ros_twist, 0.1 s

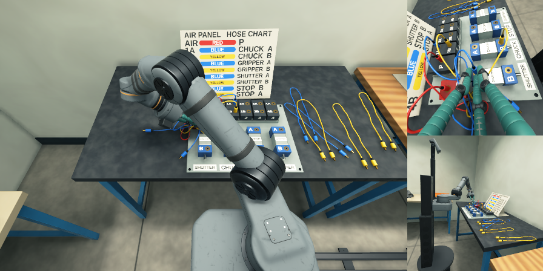R 489 163 82, 8 -72 -69, -84 -42 35, 16. Base. Head 0 55. Camera 12 168 689, 57 0 -82, 0 -100 0

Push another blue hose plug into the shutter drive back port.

twist: {linear: {x: 0.001, y: 0.005, z: -0.017}, angular: {x: 0.00, y: 0.00, z: 0.00}}
gripper: {position: 0.000}
cmd_vel: {linear: {x: 0.000, y: 0.000}, angular: {z: 0.00}}
head: {pan: 0.00, tilt: 0.00}
